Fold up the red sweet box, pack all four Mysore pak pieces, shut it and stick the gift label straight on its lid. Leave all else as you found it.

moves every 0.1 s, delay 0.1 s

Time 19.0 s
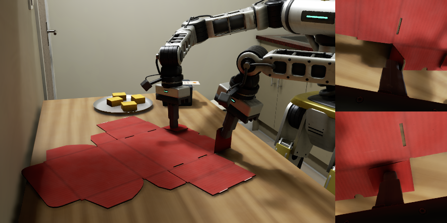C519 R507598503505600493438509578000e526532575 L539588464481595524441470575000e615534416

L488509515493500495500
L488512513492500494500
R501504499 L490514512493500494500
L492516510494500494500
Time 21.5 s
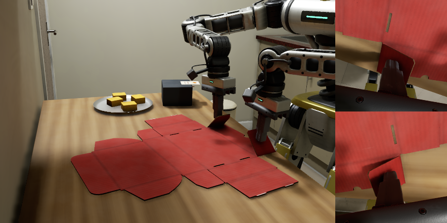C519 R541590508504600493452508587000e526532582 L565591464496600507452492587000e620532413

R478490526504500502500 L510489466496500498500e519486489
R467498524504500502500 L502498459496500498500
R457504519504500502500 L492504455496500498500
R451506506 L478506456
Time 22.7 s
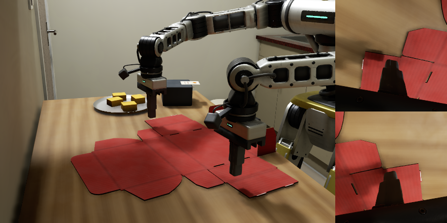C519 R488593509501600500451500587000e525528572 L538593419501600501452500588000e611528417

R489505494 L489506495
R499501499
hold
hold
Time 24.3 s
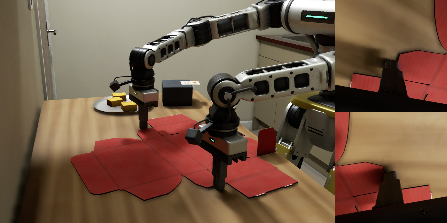C519 R484599504500600501452499588000e527532560 L531600418501600499451501587000e601531426

R503484494e498489501 L497484506
R504483493 L496483507
R505484491 L495483509
R506485489 L495485511
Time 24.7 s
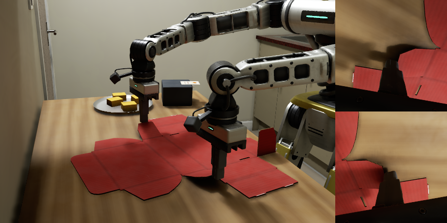C519 R484593503500600501452499588000e526529561 L530593420500600499452501587000e601528425

R505488490497499499500 L495488510503501501500
R501496498489499494500 L500496502511501506500
R496506509480500489500 L505506492520500511500
R493521513475500487500 L507522486525499513500
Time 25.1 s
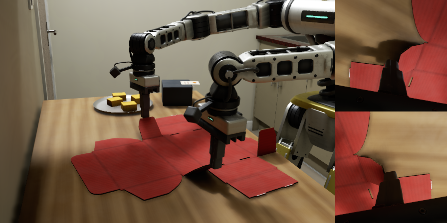C519 R485590502505599491452511587000e526527562 L530590421495599509453489587000e602527424

R493530511476500488500 L505530488524500513500
R496524506484500492500 L503524494515500508500
hold
hold
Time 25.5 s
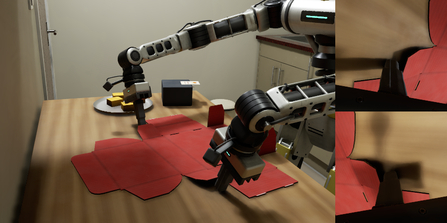C519 R483599505520591464456541580000e527537570 L531599417481591536456459580000e610537420

hold
R505496492499500499500 L495497508502500501500
R509491485497500498500 L491493517503500502500
R510485483497500498500 L491486519503500502500
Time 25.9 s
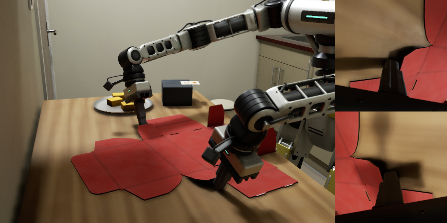C519 R484598503520591463456542579000e527537570 L530598419480591537456457579000e609537420

R511482481 L490481520
R513483477500500500500 L488482524500501499500e493491503
R509486481504500502500 L490485519496500498500e491488502
R510487481506500504500 L490487520494500497500e489488505
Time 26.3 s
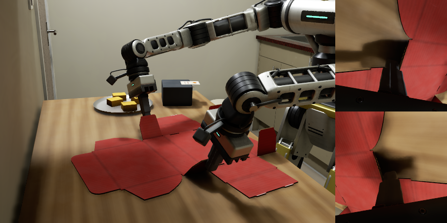C519 R488591497520590463457543580000e527535570 L526591427480591537457458580000e608535421

R510492481507500504500 L490492519493500496500
R506496488505500502500 L493496512495500497500
R502499496502500501500
R500500500 L500500500
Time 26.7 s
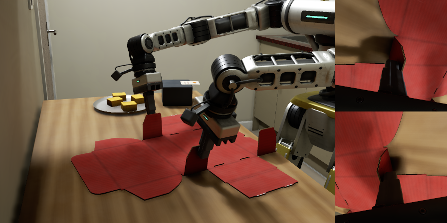C519 R491588491517594470455534583000e527532564 L523588433484594530455466583000e604531423

Re499496501
hold
hold
R504502492503500502500 L496502508497500498500
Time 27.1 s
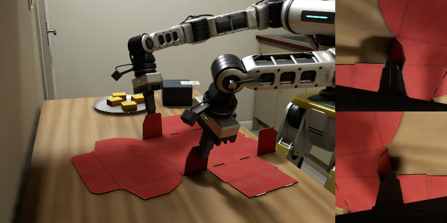C519 R491588491516594470455534583000e526531564 L523588433484594530455466583000e603531423

R508504484507500504500 L492504516493500496500
R511507479510499505500 L490508520490500495500
R509511481510500505500 L491511518490500495500
R508515484510500505500 L492515516490500495500
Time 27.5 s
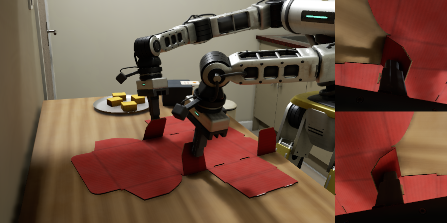C519 R495590484511597480453522585000e527530557 L520590439489597520453477585000e599530428

R507518488509500505500 L493517513491500495500
R505519491507500503500 L495519510494500496500
R504519494504500502500 L496519507496500498500
R502512497 L498513503
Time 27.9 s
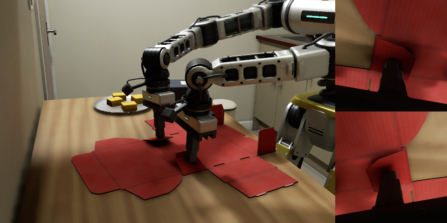C519 R497597479505600492452510587000e532531546 L517597444496599509452490587000e591531438

hold
R501504499
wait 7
R500502499 L500502500
R498492503 L502491496
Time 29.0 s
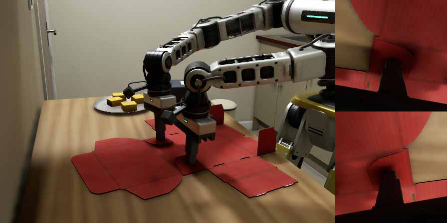C519 R498598479504600492452509587000e533532544 L517598444496600508452491587000e590532440

R495480509 L505479490
R491473516501500501500 L509472483499500500500
R490474520502500501500 L512475480498501499500e510484481
R490475520502497501500 L510480481498504499500
